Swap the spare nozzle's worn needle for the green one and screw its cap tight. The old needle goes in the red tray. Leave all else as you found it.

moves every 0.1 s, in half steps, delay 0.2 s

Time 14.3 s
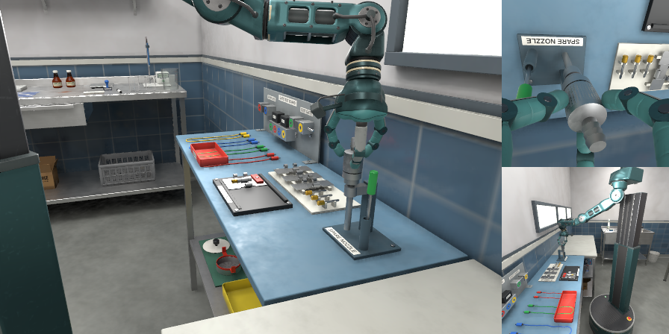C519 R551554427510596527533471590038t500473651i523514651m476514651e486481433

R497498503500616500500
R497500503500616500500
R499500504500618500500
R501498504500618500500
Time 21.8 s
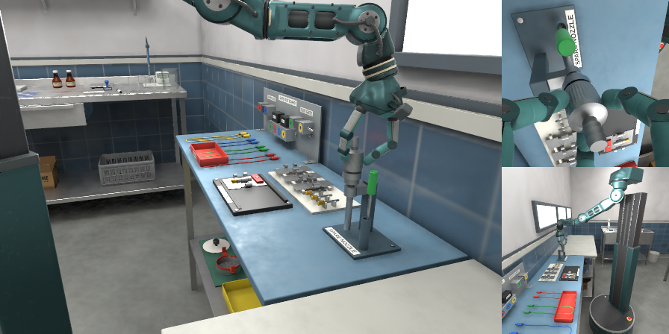C519 R552554427474596512413471541039t500472652i524514653m477513652e487481433

R497500497500614500500i502501500m498501500
R496498499500618500500m498501500
R496498499500618500500t500499501
R496500501500616500500
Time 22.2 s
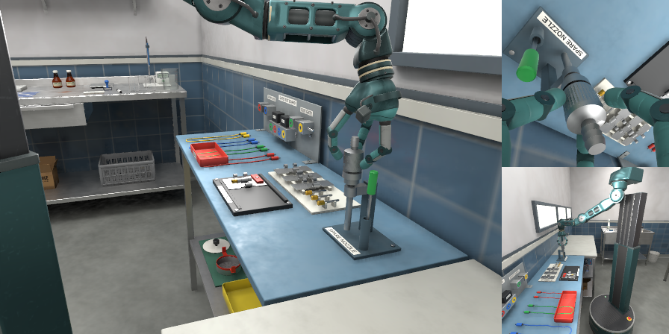C519 R551554427489596527464471589044t500469652i527515652m474515652e487481433

R496500501500616500500
R497500503500616500500
R497500503499616502500
R497500503499618502500
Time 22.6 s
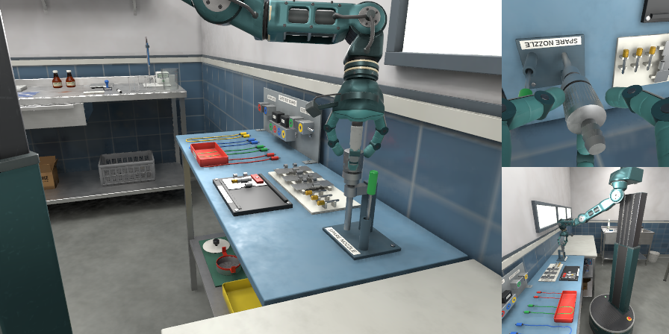C519 R551554427510596527532471590046t500468653i527516653m473516652e487481433

R497500503500618500500
R497500503500616500500
R499500504500616500500
R501498502500616500500
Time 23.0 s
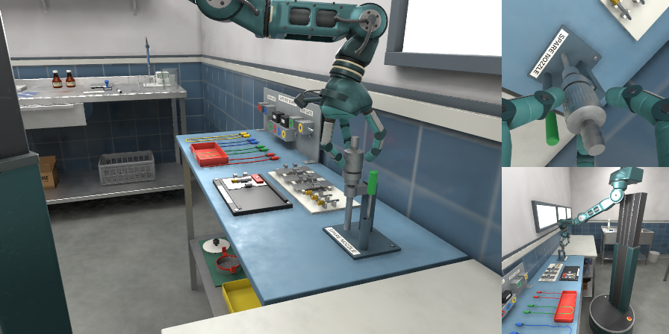C519 R551554428528596508592471526046t500468653i527516653m473516652e487480433

R499500502502618501500
R501500502502618501500
R502500501500618500500
R504500501500616500500
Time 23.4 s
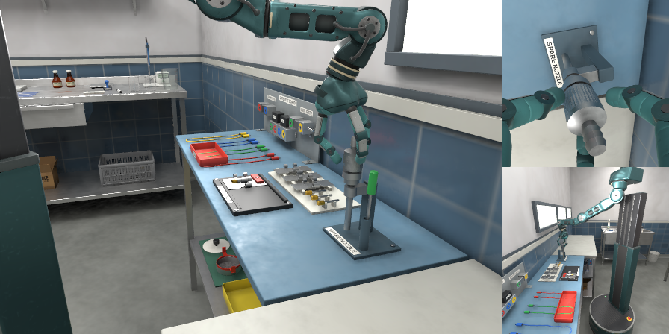C519 R551554428524596485581472449046t500468653i527516653m473516652e487480433

R504500501500616500500
R504500501500616500500
R504500501501616498500
R502500499501616498500
